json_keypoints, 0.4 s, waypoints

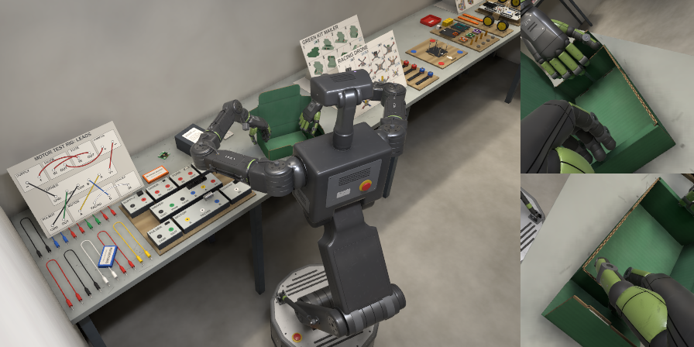R 495 -196 913, 1 -35 -94, -4 94 -35, 0, tips 64 95 80, 24 80 105, 5 84 111, -14 79 106, -32 69 91. L 506 84 929, 1 -2 -100, 5 100 -2, 31, tips 14 -23 124, 21 -72 126, 5 -67 123, -13 -71 122, -27 -73 110. Base. Camera -917 671 2212, 67 -27 -69, -41 -91 -3
{"right": {"points": [493.7, -153.7, 1025.7, 495.2, -205.0, 916.7, 494.4, -186.3, 909.7], "thumb": [64.0, 95.2, 80.0], "index": [23.9, 80.4, 104.8], "middle": [5.0, 83.9, 110.9], "ring": [-14.2, 78.7, 105.7], "little": [-31.6, 68.7, 91.2]}, "left": {"points": [504.9, 87.0, 1049.1, 507.1, 109.5, 928.6, 504.6, 58.8, 929.7], "thumb": [14.5, -23.4, 124.4], "index": [20.8, -71.8, 125.5], "middle": [4.5, -66.6, 123.2], "ring": [-12.8, -70.5, 121.8], "little": [-27.3, -73.1, 109.6]}, "base": [0.0, 0.0, 0.000]}

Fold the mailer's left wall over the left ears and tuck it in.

{"right": {"points": [495.7, -152.7, 1035.5, 496.7, -205.5, 927.2, 495.8, -186.8, 920.0], "index": [24.4, 81.8, 105.5], "middle": [5.0, 84.6, 110.8], "ring": [-14.2, 79.4, 106.0], "little": [-31.6, 68.6, 91.2]}, "left": {"points": [508.0, 89.9, 1054.1, 509.2, 124.0, 934.1, 505.8, 56.0, 934.0], "thumb": [14.6, -19.2, 124.5], "index": [20.7, -75.2, 125.5], "middle": [2.3, -91.4, 129.5], "ring": [-12.8, -75.8, 121.8], "little": [-27.2, -77.4, 109.6]}}
